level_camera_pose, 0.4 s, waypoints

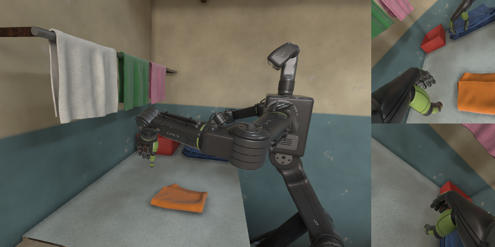R 56 349 1025, -20 98 6, -94 -21 26, 45, tips 15 17 125, 21 76 125, 4 77 126, -12 77 121, -27 79 109. L -122 295 678, -2 100 9, 25 10 -96, 49, tips 14 -15 125, 21 -79 125, 4 -79 125, -13 -80 121, -28 -82 109. Base. Camera 487, 1 21 98, 100 -4 0
R514587506480598506406479526045t500500500i500500500m500500500r500500500l500500500 L469574419498600509525510404049t500500500i500500500m500500500r500500500l500500500 B500500500

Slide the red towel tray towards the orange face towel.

R514588508480598506406479526046i500501500m500500499l499499501 L469574421499600509525509404049m500499500l500501500 B501499499
